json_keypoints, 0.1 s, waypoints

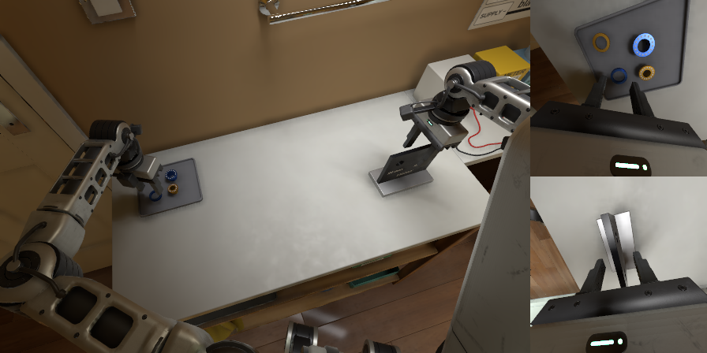R 578 -66 117, -5 7 -100, 86 50 0, 50. L 390 576 49, 1 1 -100, 0 -100 -1, 42. Base. Camera 84 174 690, 52 15 -84, 22 -98 -4
{"right": {"points": [583.6, -74.4, 236.5, 547.9, -83.5, 117.0, 608.4, -48.1, 116.8]}, "left": {"points": [389.4, 575.1, 169.3, 390.1, 544.8, 49.2, 390.1, 606.7, 49.5]}, "base": [0.0, 0.0, 0.000]}

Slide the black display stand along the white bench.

{"right": {"points": [583.5, -74.4, 235.0, 547.8, -83.6, 115.5, 608.4, -48.2, 115.3]}, "left": {"points": [389.4, 575.2, 169.4, 390.0, 545.0, 49.2, 390.1, 606.8, 49.6]}, "base": [-0.7, -0.1, 0.001]}
